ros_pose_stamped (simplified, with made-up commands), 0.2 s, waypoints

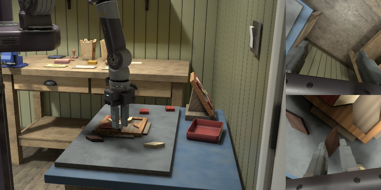R 295 -481 79, 0 -1 -100, 93 35 -1, 26. L 405 137 342, 0 1 -100, 0 100 1, 94. Base. Camera 14 -1547 488, 31 91 -27, 95 -32 1
right_pose: {position: {x: 0.2953, y: -0.4811, z: 0.0792}, orientation: {x: 0.568, y: 0.823, z: -0.006, w: 0.003}}
right_gripper: {position: 0.0262}
left_pose: {position: {x: 0.4047, y: 0.1371, z: 0.3425}, orientation: {x: 0.000, y: -1.000, z: -0.003, w: 0.001}}
left_gripper: {position: 0.0940}
base: {forward: 0.0000, left: 0.0000, turn_left: 0.000}

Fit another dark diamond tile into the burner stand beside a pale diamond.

right_pose: {position: {x: 0.3197, y: -0.4389, z: 0.0779}, orientation: {x: 0.579, y: 0.816, z: 0.001, w: 0.001}}
right_gripper: {position: 0.0227}
left_pose: {position: {x: 0.4050, y: 0.1366, z: 0.3425}, orientation: {x: 0.000, y: -1.000, z: -0.003, w: 0.001}}
base: {forward: 0.0001, left: 0.0002, turn_left: 0.000}
